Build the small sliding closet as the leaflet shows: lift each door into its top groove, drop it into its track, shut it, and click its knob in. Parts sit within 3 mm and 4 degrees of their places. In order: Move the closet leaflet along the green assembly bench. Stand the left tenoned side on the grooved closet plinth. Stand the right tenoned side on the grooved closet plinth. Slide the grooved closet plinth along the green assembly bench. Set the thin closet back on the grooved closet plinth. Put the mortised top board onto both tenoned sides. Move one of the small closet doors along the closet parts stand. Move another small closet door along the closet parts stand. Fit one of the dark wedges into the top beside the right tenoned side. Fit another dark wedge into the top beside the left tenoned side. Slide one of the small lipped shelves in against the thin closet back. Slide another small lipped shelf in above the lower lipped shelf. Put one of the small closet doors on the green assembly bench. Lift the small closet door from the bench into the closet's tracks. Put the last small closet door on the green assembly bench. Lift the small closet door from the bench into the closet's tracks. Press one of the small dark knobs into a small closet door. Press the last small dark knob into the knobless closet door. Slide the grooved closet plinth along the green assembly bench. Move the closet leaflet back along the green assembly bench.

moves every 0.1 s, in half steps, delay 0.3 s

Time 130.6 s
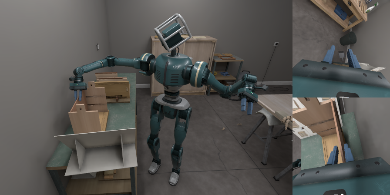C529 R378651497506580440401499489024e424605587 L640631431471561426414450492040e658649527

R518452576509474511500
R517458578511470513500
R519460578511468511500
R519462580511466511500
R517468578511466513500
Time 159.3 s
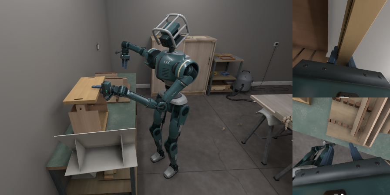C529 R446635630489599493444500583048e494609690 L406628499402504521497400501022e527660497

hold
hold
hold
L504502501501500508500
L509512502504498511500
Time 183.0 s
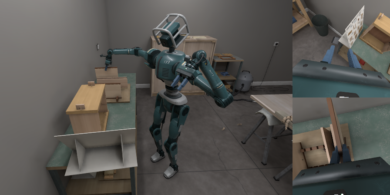C529 R386657683466594503488492599010e479607684 L540601445441570461446501584042e616623454

R519450448503500497500
R515472419491504498500
R513488402483508496500
R512498396481508495500
R512502396481508498500
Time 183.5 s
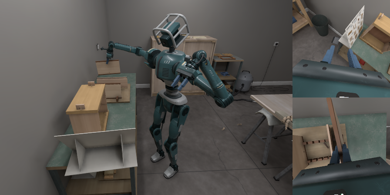C529 R393638675466593513484481597010e482607685 L541601445441570461446501584042e616623454

R514514403486508499500
R516528407488504498500
R519544417493502499500
R522556422496500502500
R524562427
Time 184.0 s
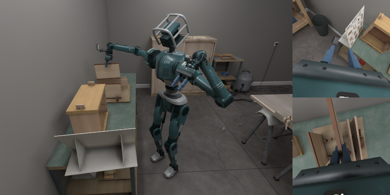C529 R396640648469595501491496600010e477606683 L541601445441570461446501584042e616623454

R524562429500498503500
R523562431
R520554441499500502500
R513536462
R507514482
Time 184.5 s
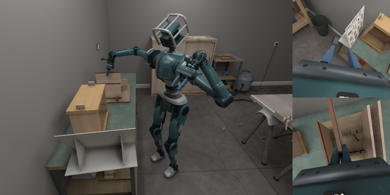C529 R403656627467594499491498600010e474605681 L541601445441570461446501584042e616623454

R502502494
hold
hold
hold
R503510500502500501500
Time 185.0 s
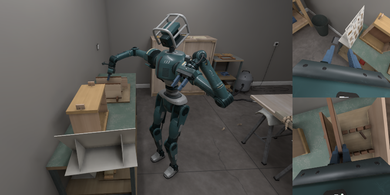C529 R405663619466594498491499600010e471606679 L541601445441570461446501584042e616623454

R504520498
R503522497503500500500
R501516498
R500514500
R500514500
hold
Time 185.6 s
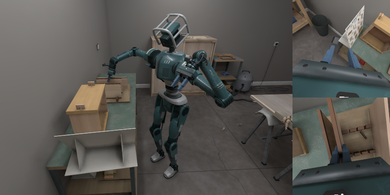C529 R406667619466594499491498600010e470606679 L541601445441570461446501584042e616623454

R500500500
hold
hold
R500512500
R500526500
R502526501
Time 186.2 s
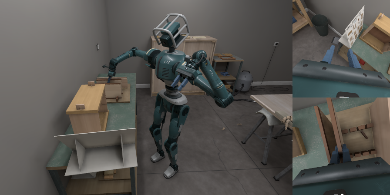C529 R406669619466594499491497600010e470606678 L541601445441570461446501584042e616623454

R502520501
R500514500
R500510500
hold
R503504500
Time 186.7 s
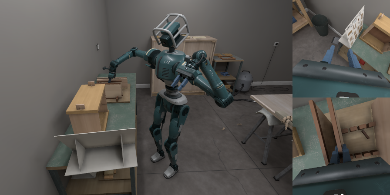C529 R406675619466594499491498600010e469606678 L541601445441570461446501584042e616623454

hold
hold
R503506500500500500520
hold
hold
R498500499
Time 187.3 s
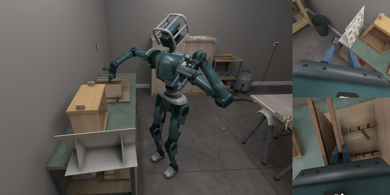C529 R405676619465594499491498600010e469607677 L541601445441570461446501584042e616623454

hold
hold
hold
hold
hold
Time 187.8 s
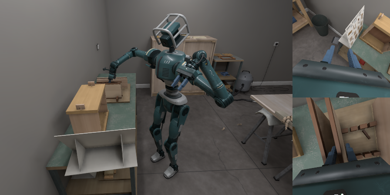C529 R406677619466594499491497600030e469607677 L541601445441570461446501584042e616623454

hold
hold
hold
hold
hold
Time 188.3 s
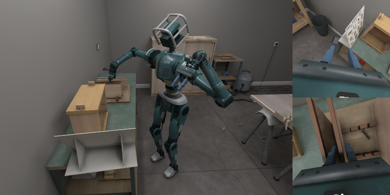C529 R406676619466594499491498600030e469607677 L541601445441570461446501584042e616623454

hold
hold
R509478502
R519454502
R526430503
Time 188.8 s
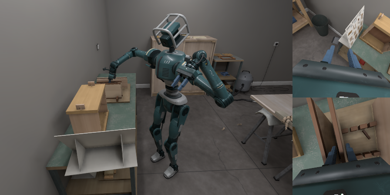C529 R406676619466594499491498600030e469607677 L541601445441570461446501584042e616623454

R526420509500500497513
R502446535499500492500
R472486562500502487500
R460522571503502484500
R461546566505500481500
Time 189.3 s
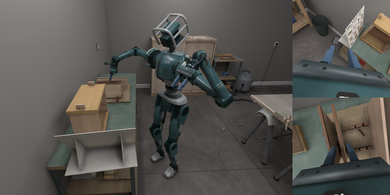C529 R411661621467594499491498600039e474605681 L541601445441570461446501584042e616623454

R468568552509498479500
R471584541512498479500
R472590537512496482500
R472588537508494484500
R474586535504494485500
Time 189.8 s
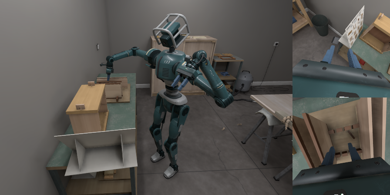C529 R401672638484599504491494599043e472606680 L541601445441570461446501584042e616623454

R476576532503494487500
R485548519501494493500
R494520508
R497506503
R500502500500500500500
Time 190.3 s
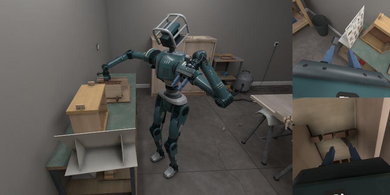C529 R394695647499600509483491598043e459611668 L541601445441570461446501584042e616623454

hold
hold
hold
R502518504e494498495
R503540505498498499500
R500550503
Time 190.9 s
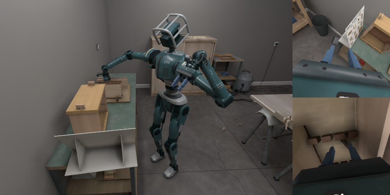C529 R394696647499600509483491598043e459612668 L541601445441570461446501584042e616623454

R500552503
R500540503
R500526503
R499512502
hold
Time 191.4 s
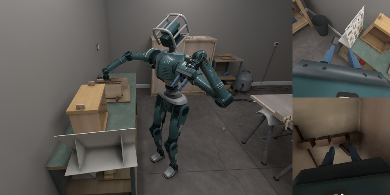C529 R394706648500600508482492598043e456614665 L541601445441570461446501584042e616623454

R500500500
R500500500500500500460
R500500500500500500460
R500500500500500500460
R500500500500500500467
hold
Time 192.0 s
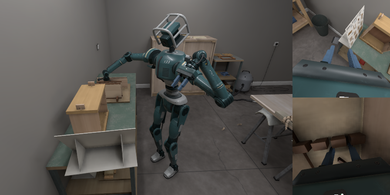C529 R394710649500600508482492598043e455616664 L541601445441570461446501584042e616623454

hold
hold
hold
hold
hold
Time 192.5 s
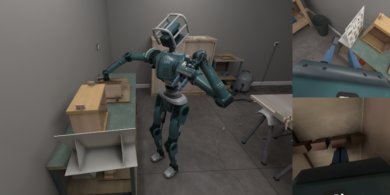C529 R394710649500600508482492598000e455616664 L541601445441570461446501584042e616623454

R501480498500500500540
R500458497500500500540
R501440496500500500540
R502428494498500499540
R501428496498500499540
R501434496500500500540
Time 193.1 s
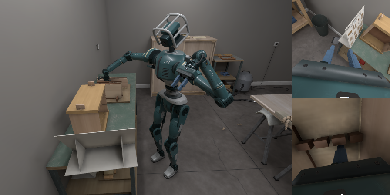C529 R394705649500600508482492598000e456614665 L541601445441570461446501584042e616623454

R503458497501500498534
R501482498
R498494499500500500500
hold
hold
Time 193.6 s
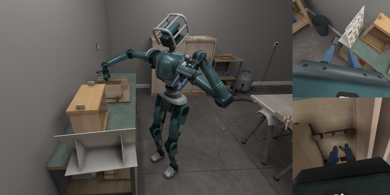C529 R395688647500600508482492598032e460609670 L541601445441570461446501584042e616623454

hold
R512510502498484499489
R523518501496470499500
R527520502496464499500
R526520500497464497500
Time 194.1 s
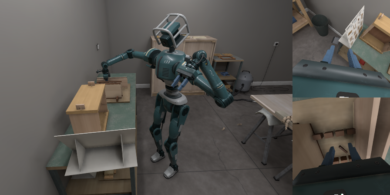C529 R395688647500600507477493597043e461609671 L541601445441570461446501584042e616623454

R526520500497464497500
R526520500496464499500
R524518502496466499500
R523516501496470499500
R516512500498482499500
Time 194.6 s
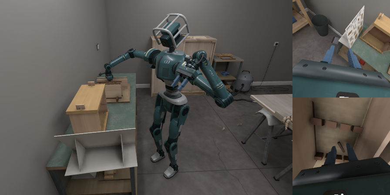C529 R402693647500600504449497586032e464609674 L541601445441570461446501584042e616623454

R506506499500492500500
hold
hold
R502500501
hold
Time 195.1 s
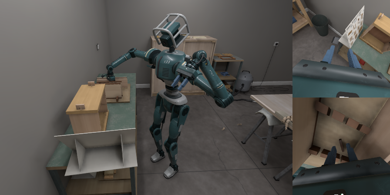C529 R406696647500600501433499575032e467608676 L541601445441570461446501584042e616623454

R500500500
hold
R500504500
R503520500
R503538500
R502550501
R500552500
R500542500
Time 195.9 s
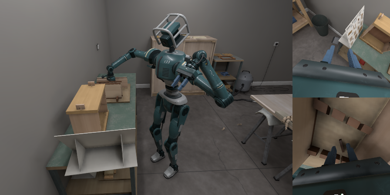C529 R407699647500600501433499575032e466609676 L541601445441570461446501584042e616623454

R500530500499500502500
R500514500
hold
R500500500
R500500500500500500468
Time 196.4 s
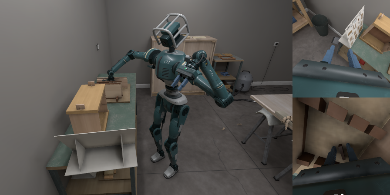C529 R407710648500600501434500575032e463612672 L541601445441570461446501584042e616623454

hold
hold
hold
hold
hold
hold
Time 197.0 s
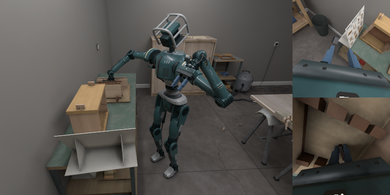C529 R407710648500600501434500575010e463612672 L541601445441570461446501584042e616623454

hold
R500486500
R500472500
R500458500
R500450500
R502444501
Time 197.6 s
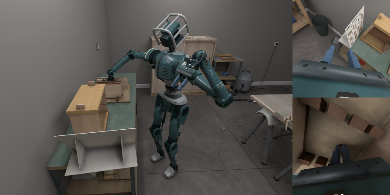C529 R407708647500600501433499575009e463612673 L541601445441570461446501584042e616623454

R500442500
R500460500
R500482500
R500494500
hold
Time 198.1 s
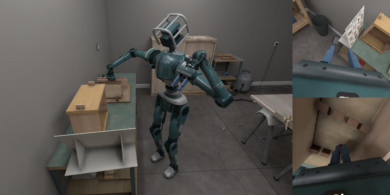C529 R407694647500600501434499575009e468608677 L541601445441570461446501584042e616623454

hold
hold
R500460500
R500418500
R503402500
R501404498
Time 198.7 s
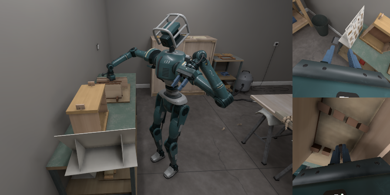C529 R407693648500600501434499575009e469607677 L541601445441570461446501584042e616623454

R500408500
R502418501
R502448501
R500476500
R498494499
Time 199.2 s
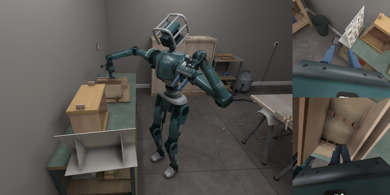C529 R407668647499600501434499575009e473604681 L541601445441570461446501584042e616623454

hold
hold
hold
B500500505
R500500500 B500500519
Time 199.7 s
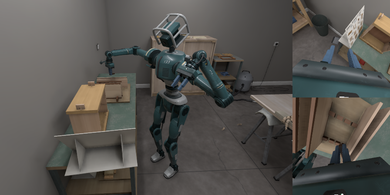C529 R407660647500600501434499575009e474604681 L541601445441570461446501584042e616623454

B500501537
B501501548
B501501548
B500500539
B500500522
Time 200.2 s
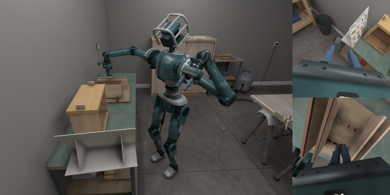C529 R402660635500600501428499569009e468604676 L551601444444570456440501580042e623623458

hold
hold
hold
hold
R500496494
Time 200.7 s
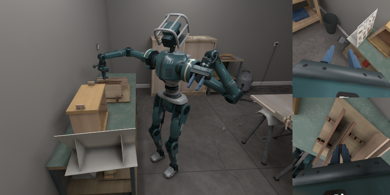C529 R396660620500600501422499562009e456604664 L563601444448570451432501574042e636623466

R503482461503498503500
R507468425505494506500
R506460410507494505500
R507458407505492506500
R504458410502488506500
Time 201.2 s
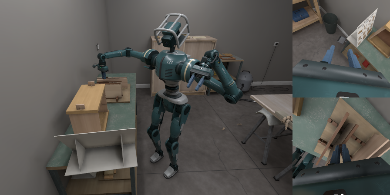C529 R397658614498600502421497561009e455604663 L563601444448570451432501574042e636623466

R500456408501486504500
R495456409500482506500
R494456407497478505500
R492456409494476505500
R491454410494474505500e471486433 Le500500500
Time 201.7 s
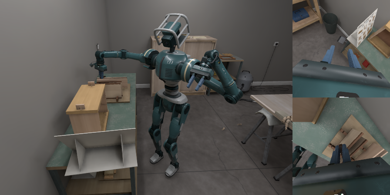C529 R398646589492600505415490552009e444606649 L563601444448570451432501574042e636623466

R491454410494474505500e474484430
R490454409494476505500e479482430
R490456409495476507500
R491454407495474507500
R491454407492474507500
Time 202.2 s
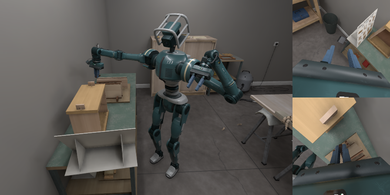C529 R395633563487599498406488531009e435604630 L563601444448570451432501574042e636623466

R491456410492474507500
R491462413495474504500
R493478422498478501500
R498522446506480495500
R502564472512484487500
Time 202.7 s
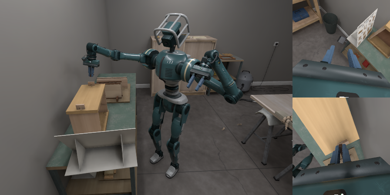C529 R393621538484598489402484508009e431598608 L563601444448570451432501574042e636623466

R502588487517486483500
R503586492517488483500
R505554496511494488500
R503524497506498495500
hold
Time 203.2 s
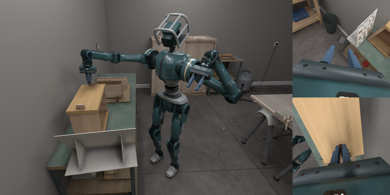C529 R392633527496600497401495490009e433599591 L563601444448570451432501574042e636623466

R500502500
hold
hold
hold
E492500
E468500
